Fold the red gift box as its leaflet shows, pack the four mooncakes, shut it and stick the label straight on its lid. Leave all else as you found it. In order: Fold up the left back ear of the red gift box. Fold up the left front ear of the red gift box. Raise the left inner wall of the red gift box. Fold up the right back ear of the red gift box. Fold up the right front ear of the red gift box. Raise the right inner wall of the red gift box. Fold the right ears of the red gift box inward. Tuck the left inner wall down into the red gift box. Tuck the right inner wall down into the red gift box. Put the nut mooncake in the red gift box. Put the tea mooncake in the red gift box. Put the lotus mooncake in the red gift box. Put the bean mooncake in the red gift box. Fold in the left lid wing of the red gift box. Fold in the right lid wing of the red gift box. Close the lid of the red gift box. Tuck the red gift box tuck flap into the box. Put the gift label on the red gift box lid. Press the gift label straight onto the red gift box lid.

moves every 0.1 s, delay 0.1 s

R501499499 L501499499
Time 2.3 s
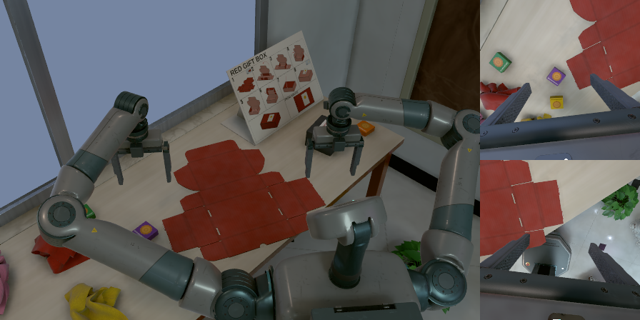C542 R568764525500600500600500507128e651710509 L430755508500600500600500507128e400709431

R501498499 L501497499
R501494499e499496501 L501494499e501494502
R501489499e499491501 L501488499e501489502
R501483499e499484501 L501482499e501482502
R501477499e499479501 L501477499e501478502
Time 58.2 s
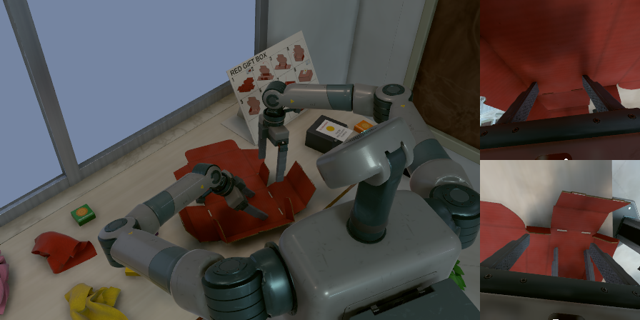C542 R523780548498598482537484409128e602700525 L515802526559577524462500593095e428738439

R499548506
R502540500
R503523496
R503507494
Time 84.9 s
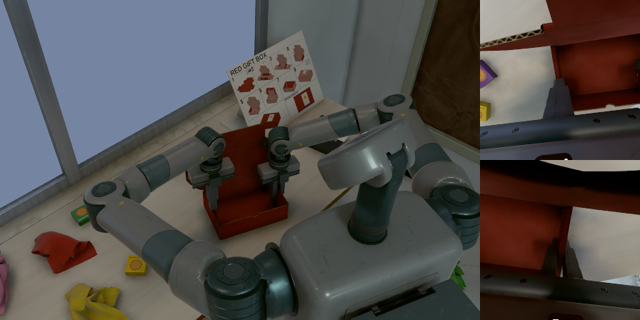C542 R529804532500600499593501538010e608707525 L478787511500600500592500538000e423713446

R501497499500500499534
R501491499
R501486499
R500486499
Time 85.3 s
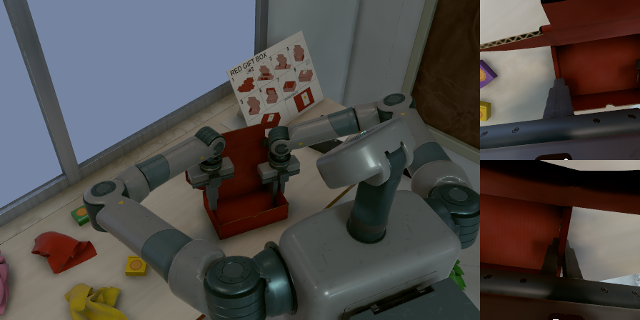C542 R529804532500600500593500538009e609706525 L478787511500600500593500538000e423713446

hold
hold
hold
hold
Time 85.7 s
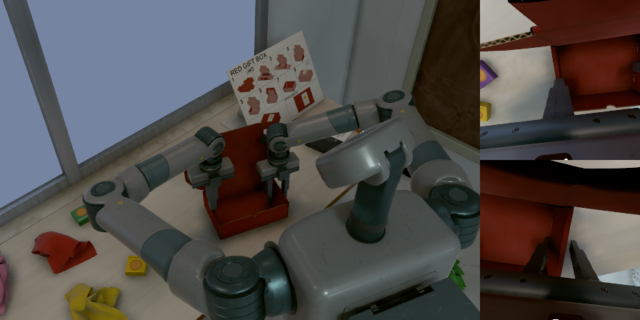C542 R529800532502600500593498538044e608704525 L478787511500600500593500538000e423713446

R500500500
hold
hold
R499501499
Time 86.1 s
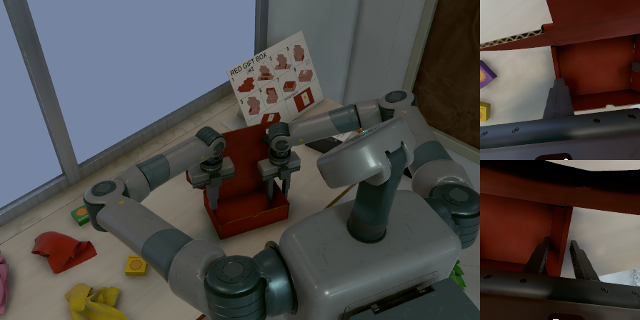C542 R530800532500600499593500538044e609704525 L478787511500600500593500538000e423713446

R498502499
R497503498
R497503498500500500475
R500502499
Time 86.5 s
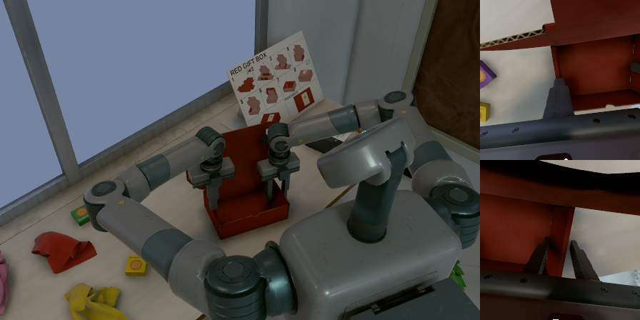C542 R529801531500600499593500538044e609705525 L478787511500600501593500538000e423713446

R503501501
hold
hold
hold
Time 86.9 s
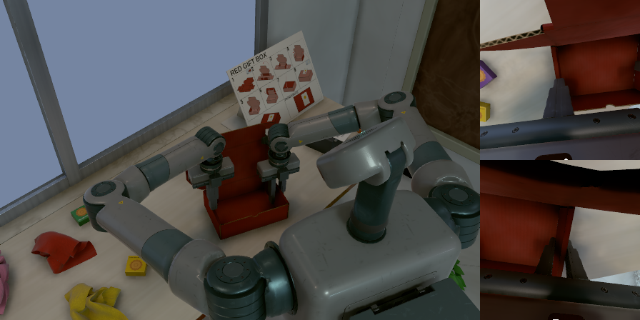C542 R529801531500600499593501538020e609705525 L478787511500600501593500538000e423713446

R502500501500500499486
hold
hold
hold
R500499499500500500500
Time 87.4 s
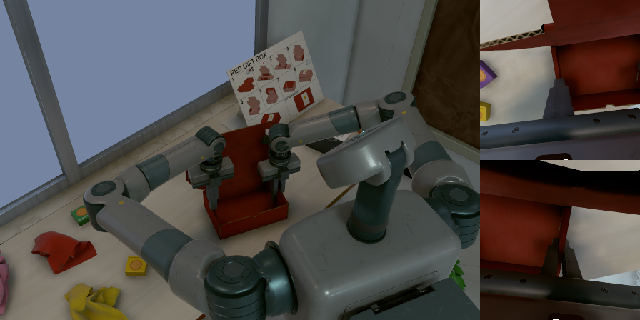C542 R530802532500600499593500538009e609705525 L478787511500600500593500538000e423713446

R500502499
R500505499
R500508499
R500510499
R500513499
R500516499
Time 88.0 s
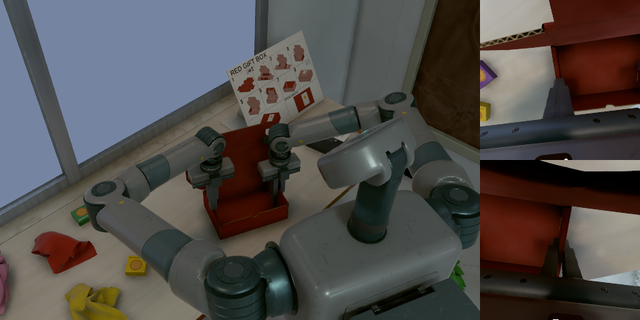C542 R530802532500600499593500538009e609706525 L478787511500600501593500538000e423713446

R500519499
R500520499
R501520499
hold
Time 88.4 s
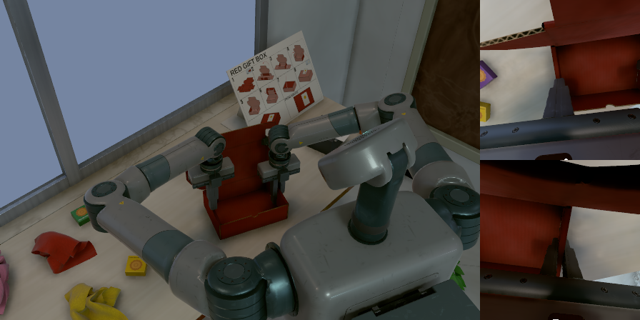C542 R529803532500600500593500538010e608706525 L478787511500600501593500538000e423713446

hold
R501514498
hold
R501512498
R501507498
R501501498
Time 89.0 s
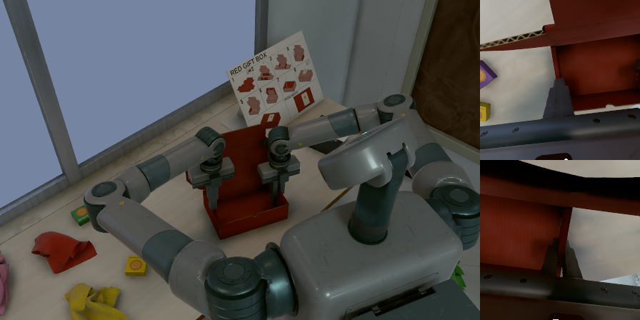C542 R529804532500600500593500538009e608707525 L478787511500600501593500538000e423713446

R501500498
R501498498499500500535
R500493498
R500487499
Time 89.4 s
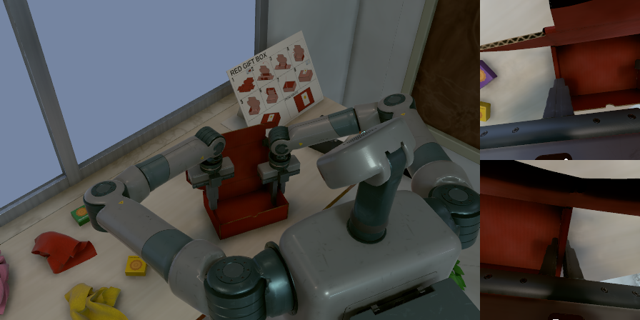C542 R530804532500600500593500538027e609707525 L478787511500600500592500538000e423713446

R499487500
R500492500
R500497499
hold
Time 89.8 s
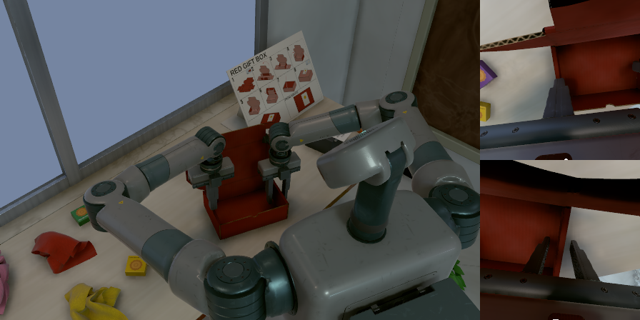C542 R530800532500600499593500538044e610705525 L478787511500600500592500538000e423713446

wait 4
R499500499
hold
hold
hold
R500484499e500489501
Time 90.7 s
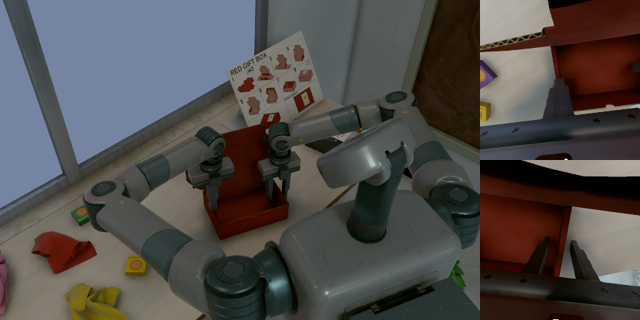C542 R529800532500600499593500538044e609705525 L478787511500600500592500538000e423713446

R500468500e502479502
R500454500
R500454500
R500466499
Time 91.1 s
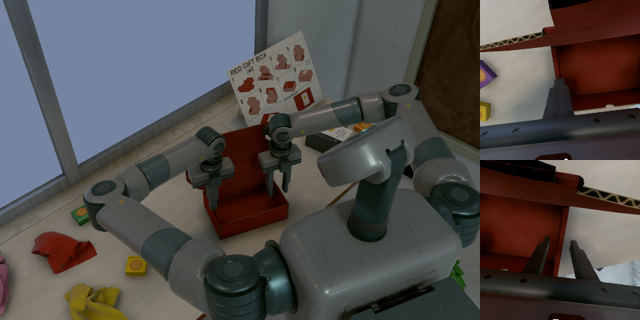C542 R529790532500600499593500538044e610699526 L478787511500600500592500538000e423713446

hold
R500494500
hold
hold
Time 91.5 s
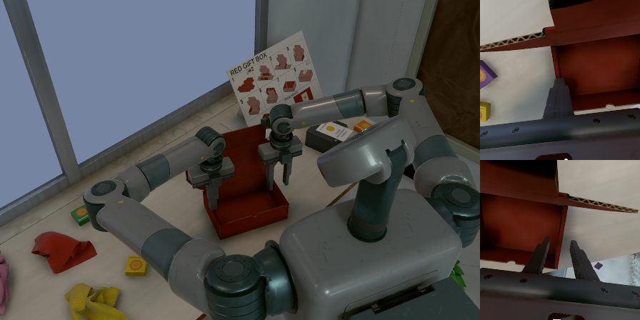C542 R530784532500600499593500538044e611695526 L478787511500600500592500538000e423713446

R500500499500500499460
R500500499500500500460
R500500499500500500464
hold
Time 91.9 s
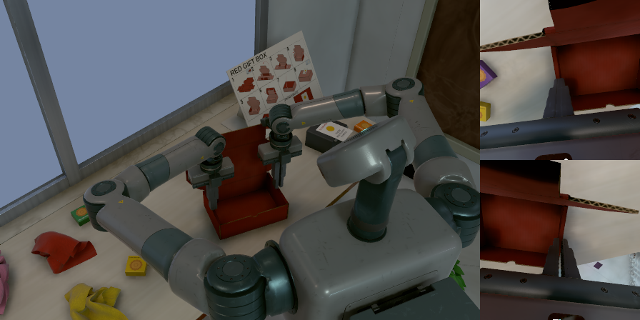C542 R530784532500600499593500538000e611694526 L478787511500600500592500538000e423713446

hold
R500504500
R500509500
R500515500
R499518499
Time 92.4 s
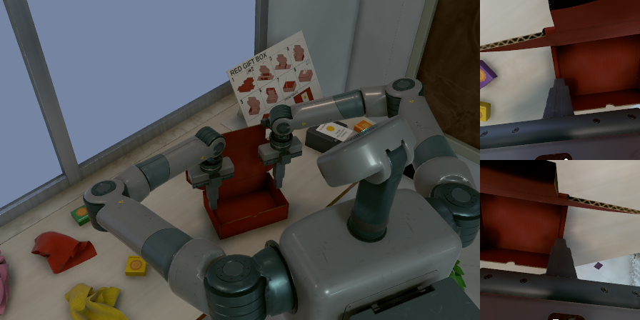C542 R530785532500600499593500538000e611695526 L478787511500600500592500538000e423713446

R500514499
R500514500
R501514500
hold
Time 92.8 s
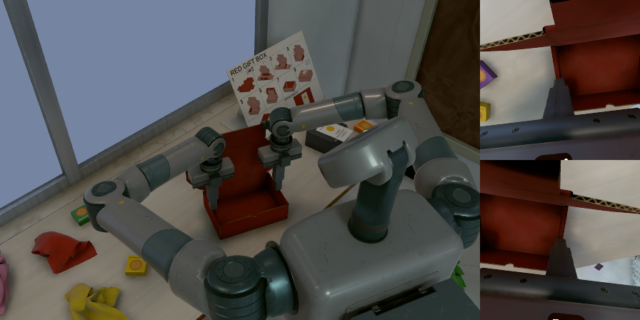C542 R529787532500600500593500538000e611697526 L478787511500600501592500538000e423713446

hold
hold
R501491500 L499489498
R504471501501500500500 L497471497
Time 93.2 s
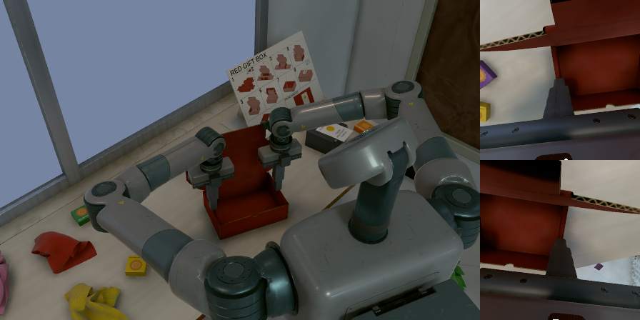C542 R529787532500600499593500538000e611697526 L478787511500600501592500538000e423713446

R513461504506500502500 L486458493
R525461506512500505540 L475454487
R537476507518500507540e549481494 L463464481
R543487510520500508540 L455474480e472485470
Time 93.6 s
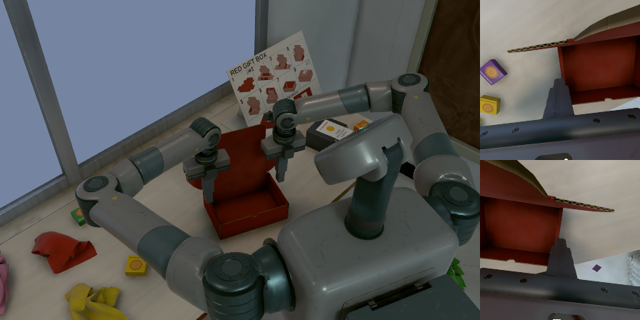C542 R532778534498600505593500538009e617690526 L474777510500600500592500538000e419707444

R545494513522500508540 L450482481
R545495515522500508531 L451484482499501500500
R545497515522500508500 L465490486
R546496516521500509500
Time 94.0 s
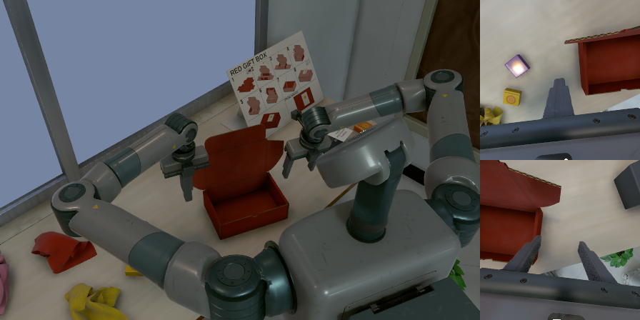C542 R547774538489595529593500537080e637687522 L458769503500600501593500538000e410702433

R549496519518500507500
R553496522513500505500
R557498526508500503500
R560499529
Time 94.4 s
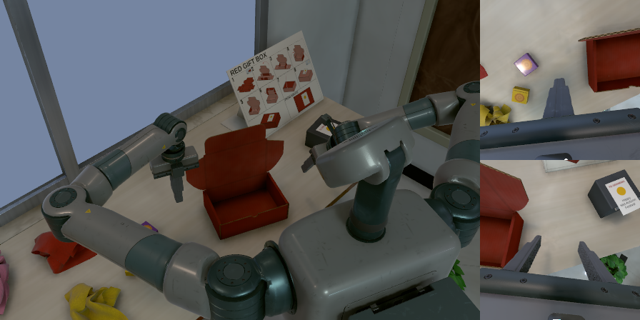C542 R563773545480585548593500537080e658691514 L454767501500600500593500537000e407701430

R561499531
R560498533
R560499534
R560499535e532496472
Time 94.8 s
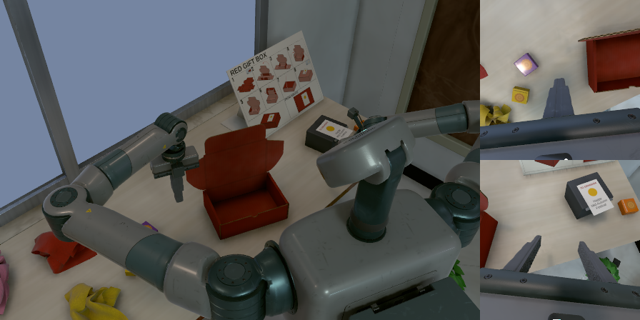C542 R583773555479583551593500538080e676691502 L454767501500600500593500537000e407701430

R559500537e526496475
R556499540e519497481
R550500545500502500500e509499492
R543500552501505500500e498499503
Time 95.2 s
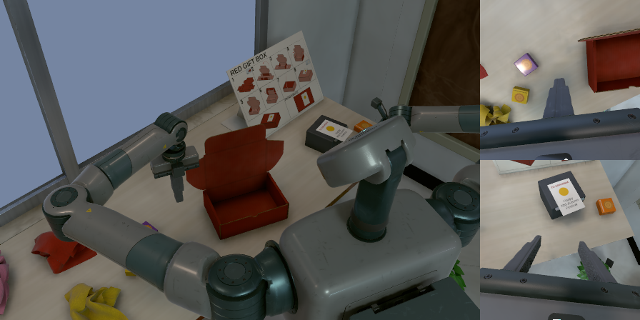C542 R603773568479584551593500538080e687690493 L454767501500600500593500537000e407701430

R533501559501508500500e485499515
R525502563501510499500e474499526
R518502566500511499500e466500533
R513502567500512499500e459501537
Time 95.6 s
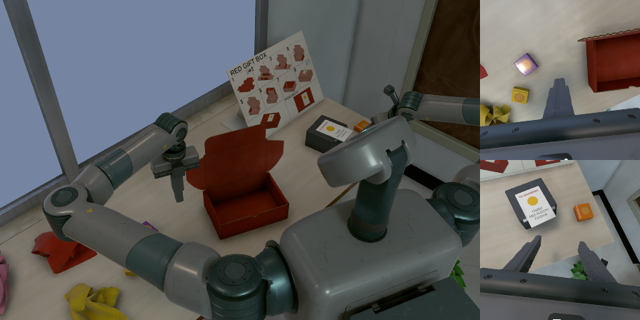C542 R616774587482583552595501531080e684690495 L454767501500600500593500537000e407701430

R511502568501512499500e454503538
R510502568501512499500
R510502567501511499500
R509502563501511500500
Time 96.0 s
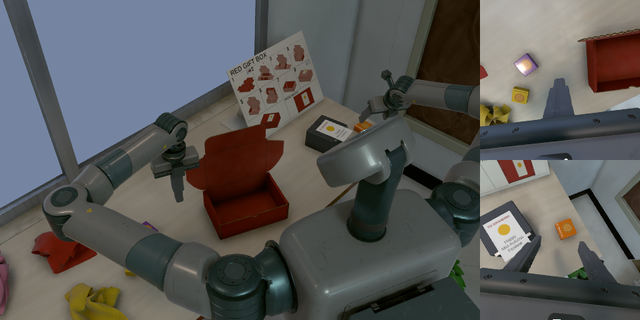C542 R620775611490584554598500518080e671690506 L454767501500600500593500537000e407701430

R506501544501508500500
R502500523
R500499506
hold
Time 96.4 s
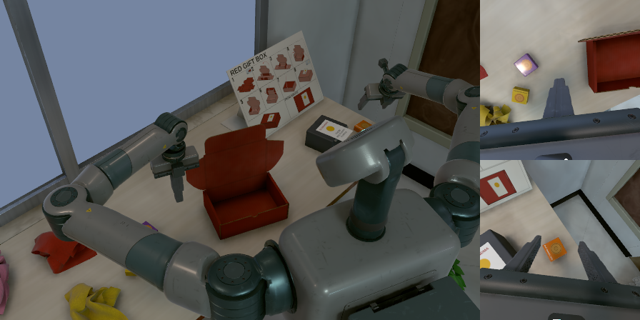C542 R622776628495584554600500509080e657694515 L454768502500600500593500537000e407701430

hold
hold
L499500499
hold
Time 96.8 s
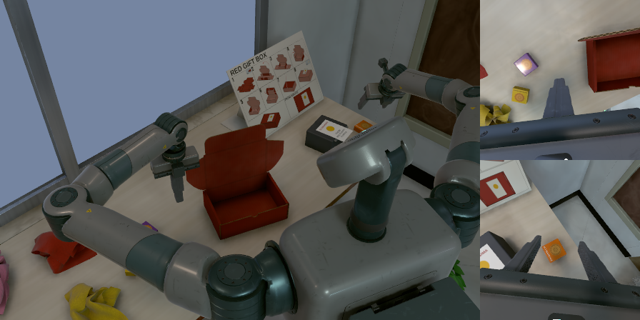C542 R623776628495583555600500508080e656694515 L454767501500600500593500537000e407701430

R498497498 L498500498
hold
R499497498 L498499498
hold
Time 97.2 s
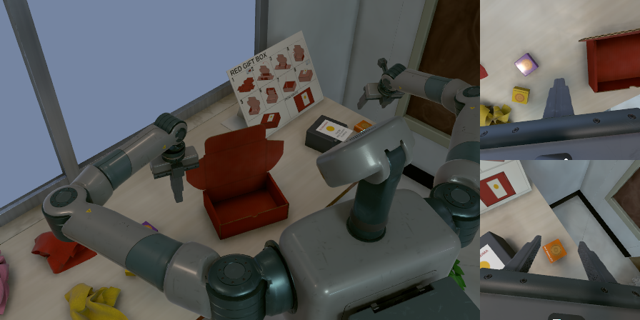C542 R622776628495583555600500508080e656694515 L454768501500600500593500537000e407701430

hold
hold
R499504499500508500497
R499509499501515500500
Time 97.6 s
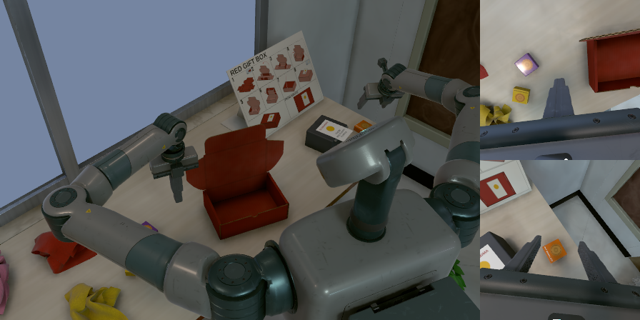C542 R622776628496583555600500508080e656694515 L453768501500600500593500537000e407701429

R498513499501521500500
R498515499501522499500
R499515499500523499500
R499515498500523499500
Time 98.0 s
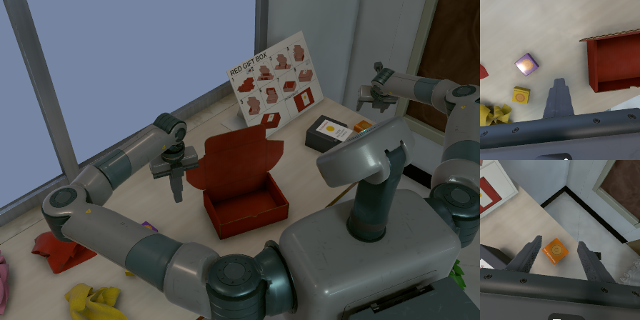C542 R622781629508583555599500485077e651695517 L453767501500600500593500537000e407701429

R499515497500523500500
R498515497501523500500
R498515497501523500500
R498515497501523499500
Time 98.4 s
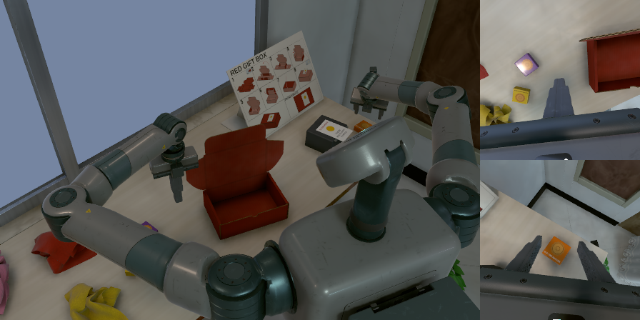C542 R622786628522583551591500459077e641698521 L453767501500600500593500537000e407701429

R499517497500521499500
R498520497500519500500
R499528497500513500500
R499534497
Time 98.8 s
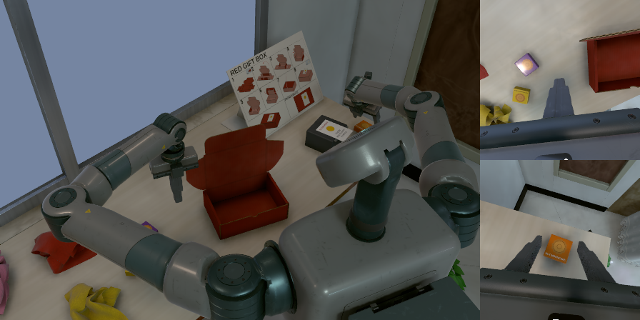C542 R621793628534583544579500439077e628704523 L453768501500600500593500537000e407701429

R501527497
hold
hold
hold
